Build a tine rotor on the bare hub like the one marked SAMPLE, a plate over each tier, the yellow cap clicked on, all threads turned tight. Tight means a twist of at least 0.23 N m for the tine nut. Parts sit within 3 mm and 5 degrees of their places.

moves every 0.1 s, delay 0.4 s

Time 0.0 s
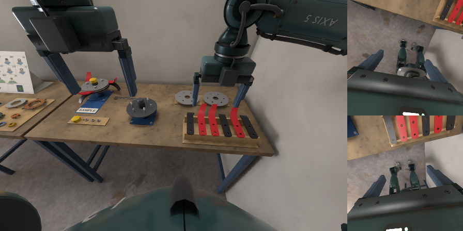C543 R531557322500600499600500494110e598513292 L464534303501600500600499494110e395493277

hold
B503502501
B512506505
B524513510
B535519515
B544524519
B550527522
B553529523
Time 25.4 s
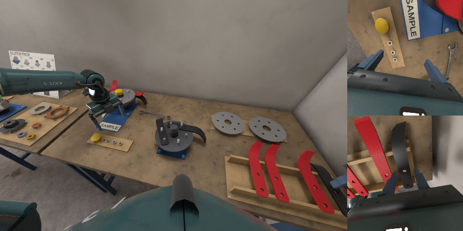C543 R637610282500600500597500477046e631542208 L426606350500600500562500579110e388526291

R499511500
hold
R500501500
hold
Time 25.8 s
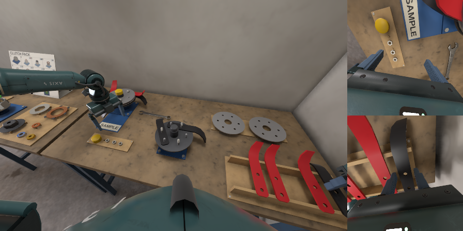C543 R636617282500600500597500477046e632542209 L426606350500600500562500579110e388526291

hold
R500500500500500500460
R500500500500500500460
R500500500500500500460
R500500500500500500464
hold
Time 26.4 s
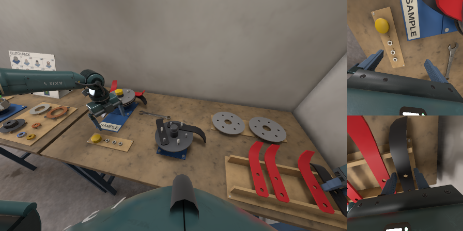C543 R636618282500600500597500477046e632542210 L426606350500600500562500579110e388526291

hold
R500496500
R500489500e499503497
R496475501500503500500e498504494
R490460503500508500500e498504493
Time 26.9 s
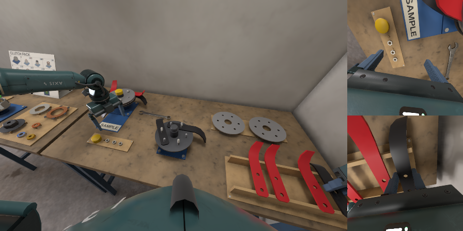C543 R636618282500600500597500477036e632542210 L426606350500600500562500579110e388526291

R479452507501516500500
R467453511500526500500
R457461514500534500500
R451475516500539500500
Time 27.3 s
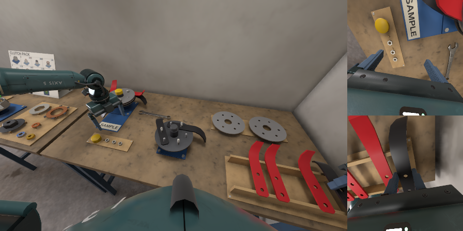C543 R634608282500600500596500471036e631543208 L426606350500600500562500579110e388526291

R448488516501540501500
R448496516501540501500
R448499517501542501500
R449500517500542501500
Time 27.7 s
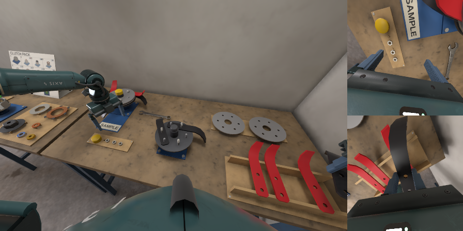C543 R617592288501600499571499430036e633542215 L426606350500600500562500579110e388526291

R449500516500541501500
R448499516501541501500e495492551
R448499516501542501500e490490554
R448499516500541500500e487489556
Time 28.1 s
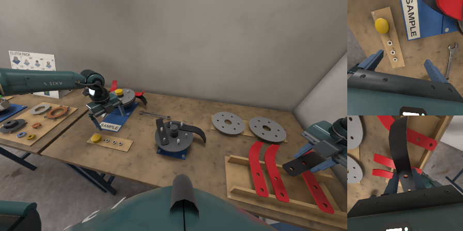C543 R595591295500600500518499402036e635539232 L426606350500600500562500579110e388526291

R449499516500542500500
R449499516500541500500
R449499516500541501500
R450499516500541501500
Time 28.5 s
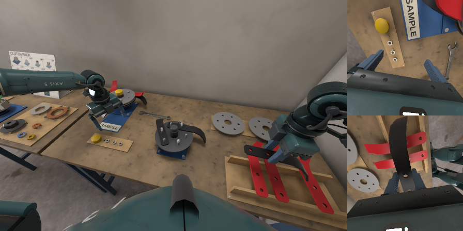C543 R572590302500600500458500409036e631535256 L426606350500600500562500579110e388526291

R449499516500542501500
R449499516500542500500
R449499516500542500500e457493539
R449499516500541500500e453492535
